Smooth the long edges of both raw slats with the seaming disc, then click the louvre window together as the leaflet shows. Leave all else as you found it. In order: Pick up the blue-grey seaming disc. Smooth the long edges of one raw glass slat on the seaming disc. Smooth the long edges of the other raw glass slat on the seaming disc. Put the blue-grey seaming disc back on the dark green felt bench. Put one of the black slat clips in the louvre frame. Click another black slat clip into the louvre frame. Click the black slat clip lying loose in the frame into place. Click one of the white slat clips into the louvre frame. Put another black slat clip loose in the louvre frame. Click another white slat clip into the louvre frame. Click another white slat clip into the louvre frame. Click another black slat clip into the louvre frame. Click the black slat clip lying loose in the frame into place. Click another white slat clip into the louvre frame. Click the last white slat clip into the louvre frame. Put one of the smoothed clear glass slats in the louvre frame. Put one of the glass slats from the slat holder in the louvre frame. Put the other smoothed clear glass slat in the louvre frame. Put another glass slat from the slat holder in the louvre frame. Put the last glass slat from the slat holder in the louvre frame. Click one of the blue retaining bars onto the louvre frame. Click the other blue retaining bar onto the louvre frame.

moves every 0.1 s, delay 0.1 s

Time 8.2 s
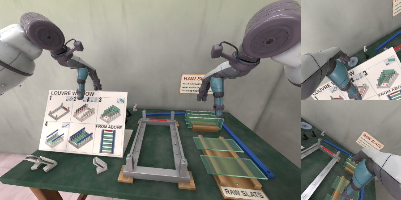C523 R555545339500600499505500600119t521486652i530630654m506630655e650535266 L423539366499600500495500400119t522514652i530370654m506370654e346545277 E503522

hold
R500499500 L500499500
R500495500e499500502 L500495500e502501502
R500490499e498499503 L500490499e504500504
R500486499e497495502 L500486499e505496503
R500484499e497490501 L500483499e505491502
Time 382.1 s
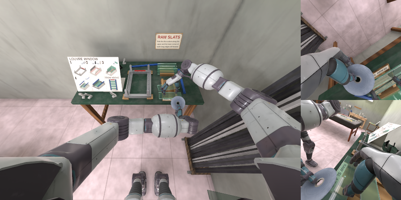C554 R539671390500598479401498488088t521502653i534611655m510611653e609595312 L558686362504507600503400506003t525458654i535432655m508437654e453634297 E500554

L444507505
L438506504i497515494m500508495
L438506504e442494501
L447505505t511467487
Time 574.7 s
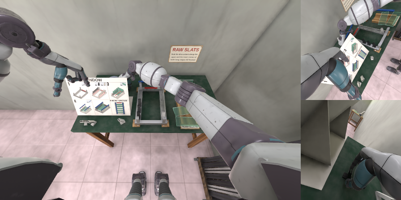C555 R439671403500600500401500512025t521527653i522590654m509554592e545600326 L403591328480591463458458420085t522514652i522370653m509446593e329562247 E500554

hold
R500501499
hold
R499501499
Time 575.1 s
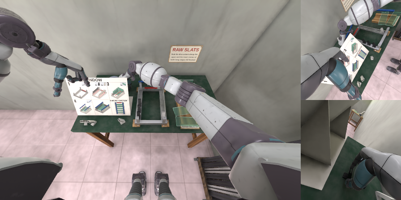C555 R439671403500600501401500512025t521527653i522590654m509554592e545600326 L403591328480591463458458420085t522514652i522370653m509446593e329562247 E500554

hold
hold
hold
R500499500500499501500t500502500i500499500
R500498500499497501500t500505500i500496500
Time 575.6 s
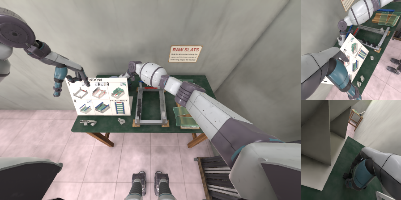C555 R439671403500600501401500512025t521527653i522590654m509554592e545600326 L403591328480591463458458420085t522514652i522370653m509446593e329562247 E500554

R501498500
Rt500504500i500496500
Rt500503500i500496500
Rt500503500i500496500
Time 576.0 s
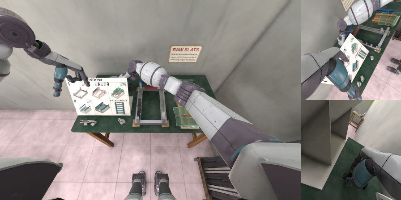C555 R439671403499600500400499509017t521532653i523585655m509554592e544600326 L403591328480591463458458420085t522514652i522370653m509446593e329562247 E500554

Rt500503500i501496500
Rt500504500i501496500
Ri501496500
Rt500504500i500496500
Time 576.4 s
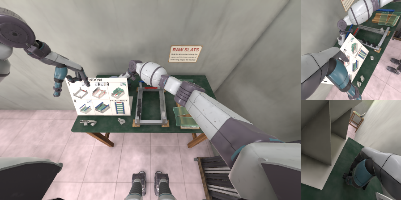C555 R439671403499600500400499509010t522536653i524580655m509554592e544600326 L403591328480591463458458420085t522514652i522370653m509446593e329562247 E500554

Rt500504500i500496500
Rt500504500i500496500
Rt500503499i500497499
Rt501510497i502490497m500500497
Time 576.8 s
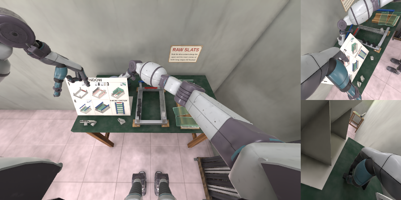C555 R439671403499600500400499509007t522538653i523578655m509554592e544600326 L403591328480591463458458420085t522514652i522370653m509446593e329562247 E500554

Rt502518494i503483494m500499496
Rt502520494i503481494m500500496
Rm500500496
Ri503481494m500500496
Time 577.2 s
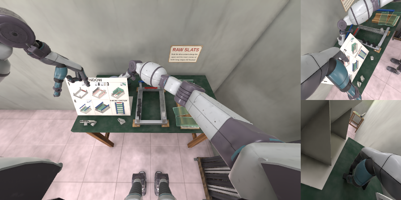C555 R439671403499600500400499509005t521540653i524576654m509554588e544600326 L403591328480591463458458420085t522514652i522370653m509446593e329562247 E500554

Rm500500496
R500499501m500500496
hold
Rt503519494m500500496
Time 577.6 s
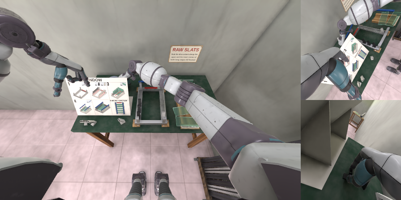C555 R439671403499600500400499509005t521540653i524576654m509554583e544600326 L403591328480591463458458420085t522514652i522370653m509446593e329562247 E500554

hold
hold
R504483497500506500500m500502498
R509466494500513500500
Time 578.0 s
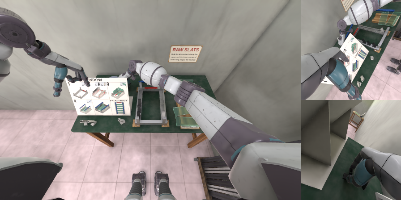C555 R439669402500600499401500512005t521540653i524576654m509555579e546599326 L403591328480591463458458420085t522514652i522370653m509446593e330562247 E500554

R514458492501518500500
R515463489500519500500e541491502
R515467489499520500500e537491501
R515466490499520500500
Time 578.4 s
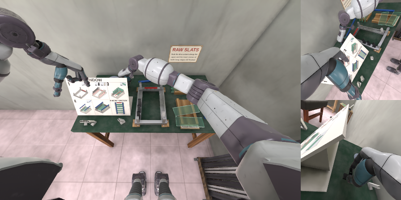C555 R445653399500600501407500538006t521540653i524576654m509556578e563596328 L403591328480591463458458420085t522514652i522370653m509446593e329562247 E500554

R515469489499520500500
R516469489500520500500
R518468488500520500500
R519470486500520500500
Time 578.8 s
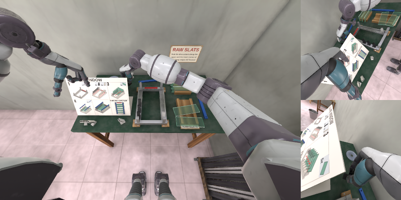C555 R452640394499600501422499562006t521540653i524576654m509556578e574594327 L403591328480591463458458420085t522514652i522370653m509446593e329562247 E500554

R522475485500520500500
R525480483499520499500
R527485481499520499500t505519494
R529490480499520499500e521502491
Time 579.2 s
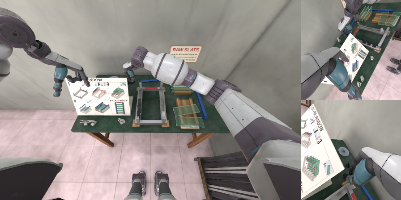C555 R462631387499600501443499582006t521540653i524576654m509556578e583595324 L403591328480591463458458420085t522514652i522370653m509446593e329562247 E500554

R530497478500520499500e521505489
R531502478500520499500e519508488
R530510479499520499500e516513487
R528514481499520499500e513514486
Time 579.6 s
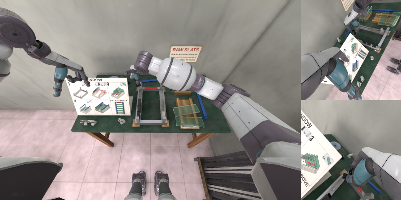C555 R473630380499600501465498594006t522540653i524576654m509556578e590597320 L403592329480591463458458420085t522514652i522370653m509446593e329562247 E500554

R525520482499520499500
R523525483499520499500
R521531485499520499500
R519533487499520498500
